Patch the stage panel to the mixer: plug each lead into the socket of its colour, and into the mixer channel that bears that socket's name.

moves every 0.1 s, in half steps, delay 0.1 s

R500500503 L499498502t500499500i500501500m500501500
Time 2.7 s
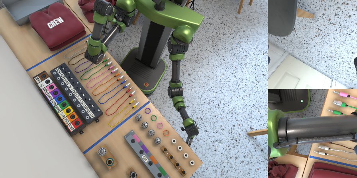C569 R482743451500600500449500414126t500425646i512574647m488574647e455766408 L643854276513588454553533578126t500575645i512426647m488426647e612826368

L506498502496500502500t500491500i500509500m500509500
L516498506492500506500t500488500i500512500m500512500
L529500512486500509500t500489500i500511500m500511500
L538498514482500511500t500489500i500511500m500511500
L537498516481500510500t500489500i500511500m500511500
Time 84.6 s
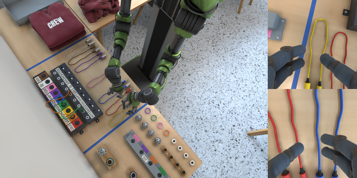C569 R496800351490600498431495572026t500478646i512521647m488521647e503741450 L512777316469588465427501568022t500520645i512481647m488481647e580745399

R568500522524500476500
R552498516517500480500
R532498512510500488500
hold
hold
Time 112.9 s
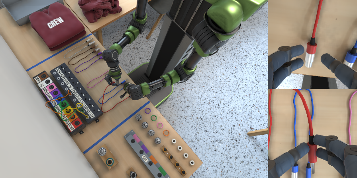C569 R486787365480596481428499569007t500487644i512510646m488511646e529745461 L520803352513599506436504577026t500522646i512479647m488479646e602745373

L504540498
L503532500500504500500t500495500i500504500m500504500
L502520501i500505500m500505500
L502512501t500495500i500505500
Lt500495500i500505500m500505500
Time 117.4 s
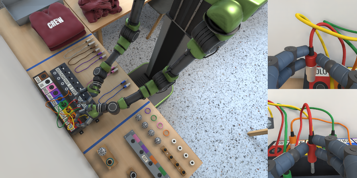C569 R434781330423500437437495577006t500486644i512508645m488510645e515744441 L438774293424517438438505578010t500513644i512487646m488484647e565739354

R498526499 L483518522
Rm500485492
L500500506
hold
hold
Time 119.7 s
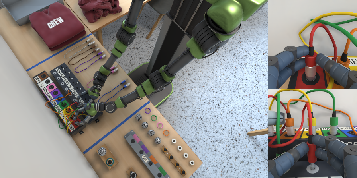C569 R433792330423497437437494577006t500486644i512508645m488510645e507740432 L434782297424515437438508578010t500513644i512487646m488484647e558735352

hold
hold
hold
hold
R500520503504500495500 L502518501
R502528504507500492500 L502522501
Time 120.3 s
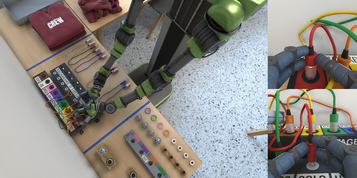C569 R433794329423496437437494577006t500486644i512508645m488510645e506739430 L434783297424514437438508578010t500512644i512487646m488484647e557735352

R502534504509500489500 L502524501
R502538504512500489500t500518491i500487494m500487495 L503528500
L501528498505500494500
L501526498507500492500
R500520503504500495500t500514494
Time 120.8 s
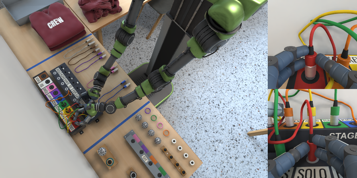C569 R433797330423502436436493577004t500488643i512509646m488510645e505739430 L434783297423514437438508578010t500512644i512487646m488484647e556734351

Rt500508497i500488494m500490496
Rt500503500i500491496m500493498
Rt500501500i500496498m500498499
Rt500500501i500498499m500499500
Lt500478489i500518492m500521491
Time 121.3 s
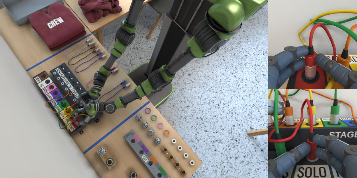C569 R433797330423503436436493577004t500489643i512510646m488510645e506739430 L434783297424515437438509578010t500512644i512487646m488484647e556734351

Rt500501500i500496498 L503528500503500500500t500474485i500522489m500525488
L503528503500500503500t500473485i500523489m500526488
Ri500495499 L505528504497500503500
L505528504499500502500t500474485
L503526503504500495500
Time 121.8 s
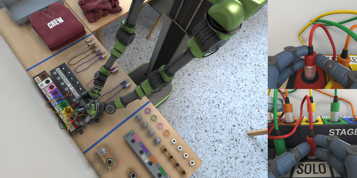C569 R433798330423505436436493577005t500489644i512511646m488510645e506740430 L434783297423512437438509578009t500511643i512487646m488483647e555734351

L500524500511500491500
L501524498511500491500
hold
hold
hold
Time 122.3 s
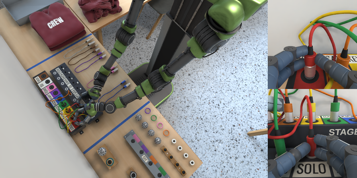C569 R433798330423505436436493577005t500488644i512511647m488510645e506740430 L434783297424515437438509578009t500511643i512486646m488483647e556734351

hold
L502526501503500500500
L503528503502500501500
L503528503499500504500
L505528504
L503528503504500495500
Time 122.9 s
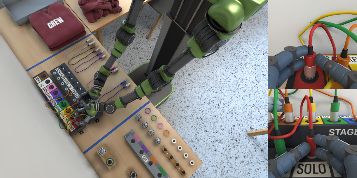C569 R433798330423505436436493577005t500488644i512511647m488510645e506740430 L434783297423513437438508578009t500511643i512486646m488483647e555734351

L500526500509500489500
hold
hold
L503526500507500495500
hold
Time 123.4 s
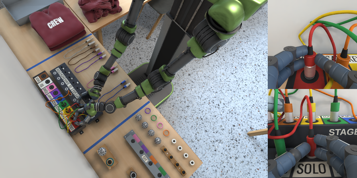C569 R433798330423505436436493577005t500488644i512511647m488510645e506740430 L434783297424515437438509578009t500511643i512486646m488483647e556734351

hold
hold
R497506497 L502514501
R497504497 L502502501
R497502497 L500500500
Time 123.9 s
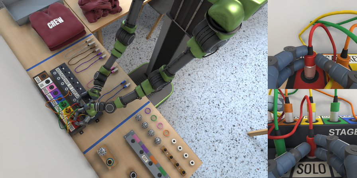C569 R433798330423505436436493577005t500488644i512511647m488510645e506740431 L434783297424516437438509578009t500511643i512486646m488483647e556734352

R498500499 L500498500
hold
Rt500502499m500500501
hold
R497500497
hold
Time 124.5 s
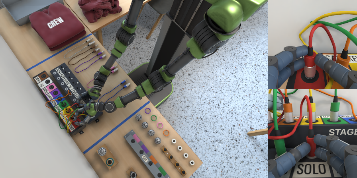C569 R433798330423505436436493577005t500488643i512511647m488511646e507740432 L434783297424518437438508578009t500511643i512486646m488483647e558735352

R498500499t500501500i500497499m500499499 L502500501499502502500
Ri500499500 L503500503495500506500
R500500500t500499500i500501500m500501500 L505504504491500511500
Rt500498500i500502500m500503500 L506510505490500512500
Rt500496500i500503500m500504500 L506518505492500509500
R500498500t500495500i500504500m500505500 L506522505
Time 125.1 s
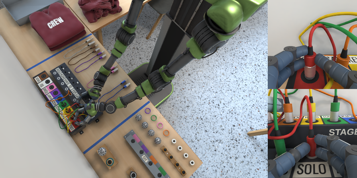C569 R433798330423505436436493577007t500488643i512512647m488512646e507740432 L434783298423511437437508578009t500511643i512486646m488483647e557735352

R500496500i500504500 L507526504499500502500
R500494500t500499500m500504501 L506524502503500497500
R500492500i500503500m500504500 L504524501505500494500
Rt500499501i500503500m500503500 L504522501
R500496500t500498502
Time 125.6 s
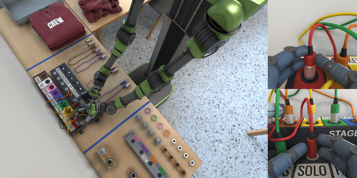C569 R434797330423505436436493577017t500483643i512517647m488517646e507740432 L434784298423508437437509577009t500511643i512486647m488483647e555733351

Rt500497502
hold
hold
Rt500499500 L504508501
L504502501
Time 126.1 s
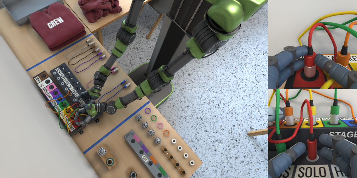C569 R434796330423505436436493577022t500481645i512519647m488519646e508741433 L434785298423509437437509578009t500510643i512486647m488483647e555734351

L504500501t500483491i500517492m500520491
L503498503t500499499i500503498m500507497
L503498503t500510502i500494500m500497499
Lt500511502i500493500m500496499
Lt500512503i500492501m500496500
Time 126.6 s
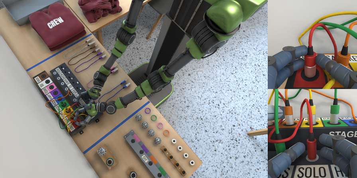C569 R433797330423505436436493577022t500480645i512519647m488519646e508741433 L434784298423511437437509578016t500515644i512484646m488481647e557735352

Lt500509502i500495500
Li500499500m500499500
hold
Lt500501500
L504496501t500499500
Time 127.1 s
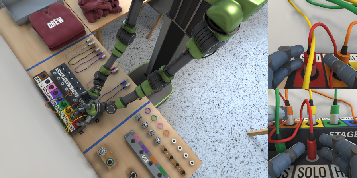C569 R433797330423505436436493577022t500480645i512519647m488519646e508741433 L434785298423511437438509578030t500526646i512479647m488479646e557735352

hold
Lt500498500
Lt500498499
Lt500498499
hold
Lt500499500
R511496509 L508496507t500499500
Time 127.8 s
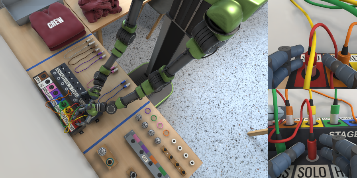C569 R433797330423505436436493577022t500480645i512519647m488519646e508741433 L435784298423511437438509578027t500523645i512479647m488479646e557735352

R526492522 L518492516
R544488538 L529488528
R558478553 L539482537
R570468563501500498500 L547478543
R579458571504500495500 L554470547
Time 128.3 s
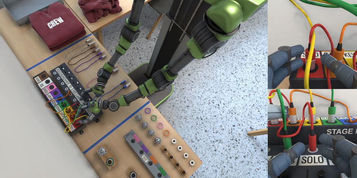C569 R441794336423505436436493577022t500480645i512519647m488519646e515744442 L440783302423511437438509578026t500522645i512479647m488479646e564738356

R577462564509500489500 L559462551
R563476549516502479500 L565456554503498497500
R543494532522502472500 L565456551508498494500
R530508521526504467500 L565460544513496488500
R525514517527504465500 L562470532520496483500
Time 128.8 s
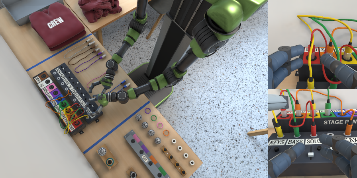C569 R455790347425522438436494576022t500480645i512519647m488519646e530745461 L453774313424515437437508577026t500522645i512479647m488479646e583744365

R525516517529504464500 L557478526523496480500
R530518521529504464500 L552484519524494478500
R534518525530504465500 L551488518524494476500
R539518528530504465500 L551492518524494476500
R542518531530504465500 L551496520524494476500
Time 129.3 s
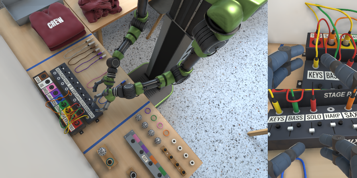C569 R462794350434553447436496577022t500480645i512519647m488519646e532745465 L465771318430537439436506577026t500522645i512479647m488479646e595745370

R546520532530504462500 L554502523524494476500
R549520535529504464500 L554504526525494477500
R554518536529504464500 L557506529525496477500
R557516539529502464500 L559508530525496477500
R558514540529502464500 L560510531524496476500
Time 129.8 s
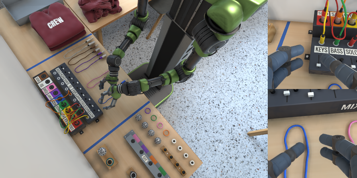C569 R473799358451579463437498578022t500480645i512519647m488519646e532745466 L477772323441560445434504575026t500522645i512479647m488479646e601745372

R560512541529502464500 L561512534524494476500
R564512542530502465500 L562510535524494476500
R565510544530502465500 L564512539524496476500
R568506543529502464500 L564512539524496476500
R567502545529504464500 L565512541524496478500
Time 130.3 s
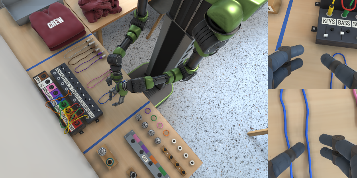C569 R487802367475595482438498578022t500480645i512519647m488519646e532745466 L491775330456578455433504574026t500522645i512479647m488479646e606745375

R567498545527504465500 L562510538523496480500
R565494544528502468500 L556508536520496480500
R558492537523502470500 L548506533517496483500
R548490531518502476500 L537506527513496485500
R533492520513502485500 L527502518509498489500
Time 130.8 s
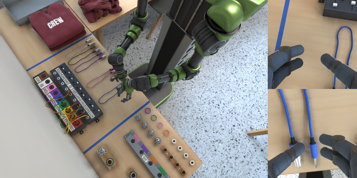C569 R502802376499600501439499580022t500480645i512519647m488519646e531745466 L504778337470589467431503572026t500522645i512479647m488479646e610744377

R518494510508500491500 L515500510
R507498504
hold
hold
hold
hold
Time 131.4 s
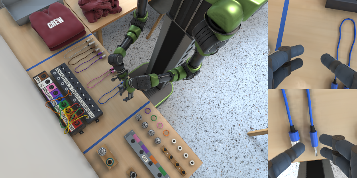C569 R505801377505600505440499580022t500480645i512519647m488519646e531745465 L507778339474591469431504572026t500522645i512479647m488479646e611744377

hold
L500500500
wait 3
R500514503499498502500 L500500503
R499530504499496502500
R499544504499494502500
R499548504
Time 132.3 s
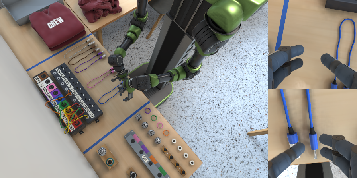C569 R505804378505600505438499579022t500480645i512519647m488519646e531745465 L507778339474591469430504572026t500522645i512479647m488479646e611744377

R500540503500496500500
R500530503t500504500i500496500m500497500
R502520501t500505500i500495500m500496500
R502512501t500505500i500495500m500496500
Rt500505500i500495500m500496500
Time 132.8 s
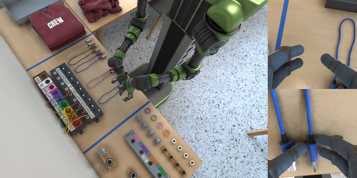C569 R505811378505600505437499577016t500483645i512516646m488517646e531745465 L506778339474591469431504572026t500522645i512479647m488479646e611744377

Rt500505500m500496500
Rt500505500i500495500m500496500
Rt500499500i500495500m500501500
Rt500504498i500498499m500497499
Rt500512495i500492497m500491497
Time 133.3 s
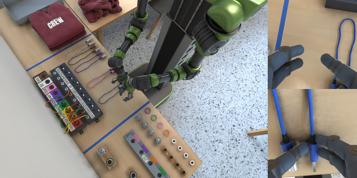C569 R505811378504600505437499577011t500486646i512512647m488515647e531745465 L507778339474591469430504572026t500522645i512479647m488479646e611744377

Rt500519491i500487494m500485494
Rt500521490i500485494m500483493
hold
R502500501t500519491i500485494 L502500501
R502482501t500518491 L501512511505500497500
R497458503499500502500 L499524526511502491500
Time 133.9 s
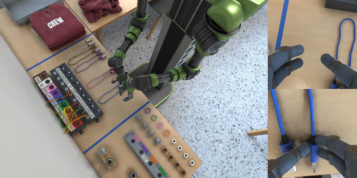C569 R505811378504600505437499577007t500489644i512512646m488513646e531745465 L507778339474591469430504572026t500522645i512479647m488479646e611744377

R481434507495500506500 L500540543516504485500
R458424514490500512500 L500548555521504479500
R429428521483500520500 L503556566524504476500
R408436526478500526500 L502556571526504473500
R400440530476500527500 L504554572528504471500
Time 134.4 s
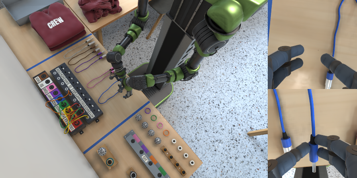C569 R498799380498600499437499577007t500489644i512512646m488513646e533745467 L507787348485597481432504574026t500522645i512479647m488479646e608745375

R403444530476500527500 L504550572528504471500
R421452524480500523500 L505542568525504474500
R440462520487500518500 L506536563524504476500
R467476511492500512500 L504526551520504480500
R485488505 L504518538515504486500
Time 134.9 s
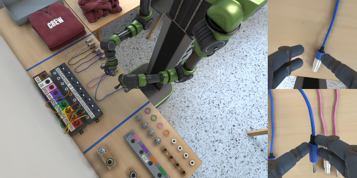C569 R479788386480597484437500578007t500489644i512512646m488513646e539744469 L509798364506600499436504576026t500522645i512479647m488479646e600745372

L503510521509502492500
L504504511
L502500504501500498500
hold
hold
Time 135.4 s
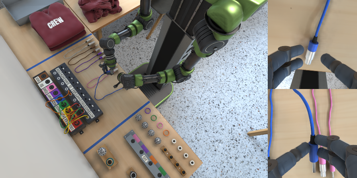C569 R477786386477596483437499578007t500489644i512512646m488513646e540744469 L509800369513599506437504578026t500522645i512479647m488479646e597745371

L502512501500508500500
L502526501500516500500
L502538501500522500500
L502542501500522500500
L502542501499518502500
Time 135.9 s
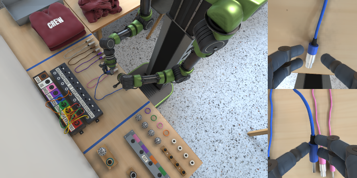C569 R477786386477596483437499578007t500489644i512512646m488513646e540744469 L509804369514599505443504582026t500522645i512479647m488479646e596745370

L502536501t500496500i500504500m500504500
L502524501i500505500
Rm500483492 L502514501500502500500t500496500i500505500m500504500
Lt500496500i500505500m500504500
Lt500496500i500505500m500504500
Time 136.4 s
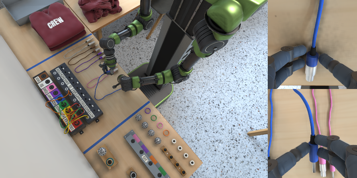C569 R477786386477596483437499578007t500489644i512512646m488513646e540744469 L509811369514599503450504586019t500518645i512483647m488482646e594745370

Lt500496500i500505500m500505500
Lt500501500i500505500m500499500
Li500505500m500499500
Lt500499500i500501500m500502500
Lt500490497i500506498m500508498
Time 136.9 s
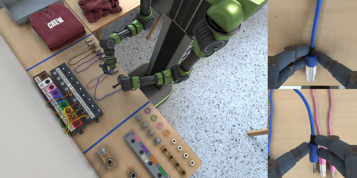C569 R477786386477596483437499578007t500489644i512512646m488513646e540744469 L509811369514599503450504587015t500517646i512486647m488483647e594745370

R500498500 L502500501t500483493i500512495m500514495
R497494495496500505500 L502482501t500479490i500517493m500518493
R491490489492500509500 L501460498m500518492
R486484483490498512500 L495438490496498507500i500517492m500519492
R483482477487498515500 L486428480490498515500
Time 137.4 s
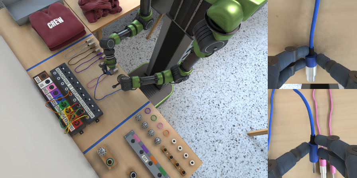C569 R476786385475595481437499578007t500489644i512512646m488513646e540744469 L509808369514599503450504587010t500513644i512488646m488484647e594746370

R480478472484498518500t500517492i500485493m500483492 L475432468483498522500
R478474470483498522500 L466440457478498528500
R477470469482498524500 L461446450475496534500
R477466469480498523500 L461444447474496536500
R478462470480498523500 L462442446473496537500
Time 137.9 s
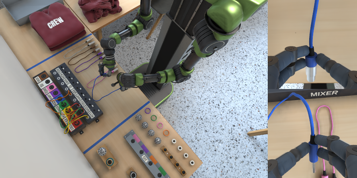C569 R470781379463588471436498577007t500489644i512511646m488513646e540743470 L503795362496600492448505585010t500513644i512488646m488485647e598745371

R478460470480498523500 L464440447474498536500
R481458470481498525500 L464440447474498536500i500515493m500517493
R481458470479498524500 L465438449474496536500
R482456471479498524500 L467436450471496536500
R483454474480498523500 L471432451471496536500
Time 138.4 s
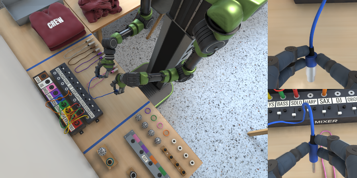C569 R465772372448575459435497576007t500489644i512511646m488513646e540743471 L493782350470592474444505583010t500513644i512488646m488484647e601745372

R486454477482498524500 L473428452473496537500
R487454478483498522500 L476426455474496536500
R490458481483498520500 L480428459475496534500
R492462482484498518500 L485432463477498533500
R493468486487500515500 L489442470481498525500
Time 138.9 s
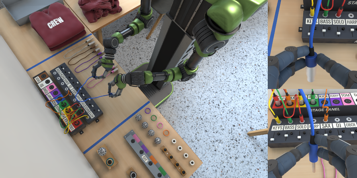C569 R461762366437559449435496575007t500489644i512511646m488513646e540743472 L486766339448574457441505580010t500513644i512488646m488484647e605745373

R496474489490500512500 L493454478484498521500
R500482494 L496472489
hold
R502496501 L500494500
hold
